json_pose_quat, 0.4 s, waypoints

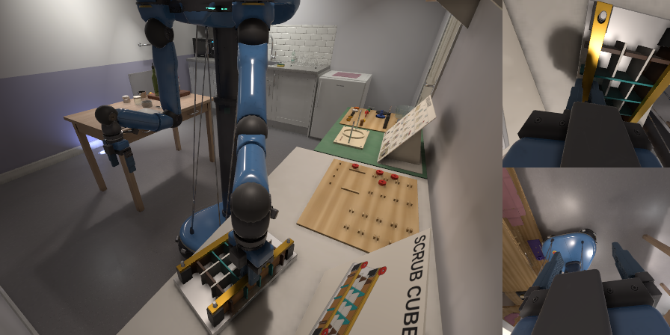R 396 -237 880, 0 0 -100, 0 -100 0, 94. L 615 471 893, 0 0 -100, -35 -94 0, 17. Base. Camera 916 615 1400, -77 -37 -53, -44 90 1
{"right": {"position": [0.396, -0.237, 0.880], "rotation": [0.000, 1.000, 0.000, 0.002], "gripper": 0.094}, "left": {"position": [0.615, 0.471, 0.893], "rotation": [0.001, -0.984, 0.178, 0.000], "gripper": 0.017}, "base": [0.000, 0.000, 0.000]}

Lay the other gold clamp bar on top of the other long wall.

{"left": {"position": [0.614, 0.471, 0.894], "gripper": 0.032}}
